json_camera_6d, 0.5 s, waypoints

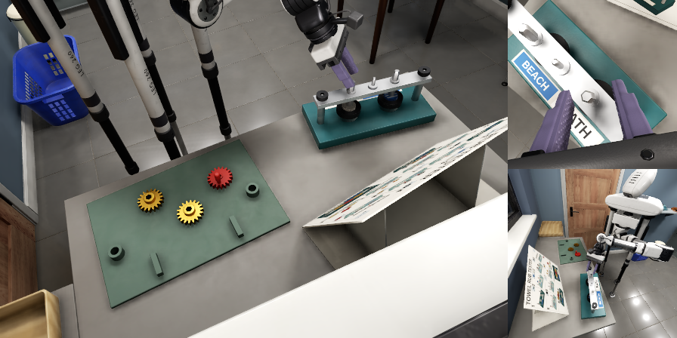R 225 -217 869, 60 60 53, -32 78 -53, 39. Camera 1580, -10 -59 -80
{"arm": {"position": [0.225, -0.217, 0.869], "rotation": [0.736, -0.147, -0.661, -0.320, 0.784, -0.531], "gripper": 0.039}}

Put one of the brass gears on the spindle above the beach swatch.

{"arm": {"position": [0.120, -0.112, 0.814], "rotation": [0.484, 0.193, -0.854, -0.770, 0.558, -0.310], "gripper": 0.046}}
